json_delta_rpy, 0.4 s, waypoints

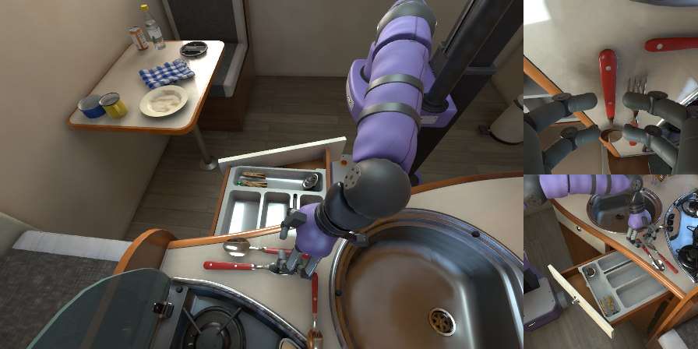R 357 668 930, 41 6 -91, 1 100 7, 22, tips 18 -20 131, 18 19 131, -18 19 131, -18 -19 131. Camera 358 823 1426, 13 -56 -82, -99 -13 -7

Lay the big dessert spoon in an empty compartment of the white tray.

{"arm": {"position": {"x": -0.3, "y": 0.3, "z": -13.8}, "rotation": {"roll": 0.0, "pitch": 0.1, "yaw": 0.0}, "thumb": {"thumb_x": 0.0, "thumb_y": 0.4, "thumb_z": -0.9}, "index": {"index_x": 0.0, "index_y": 0.4, "index_z": -0.4}, "middle": {"middle_x": 0.0, "middle_y": 0.4, "middle_z": -0.4}, "ring": {"ring_x": 0.0, "ring_y": -0.8, "ring_z": 0.1}}}
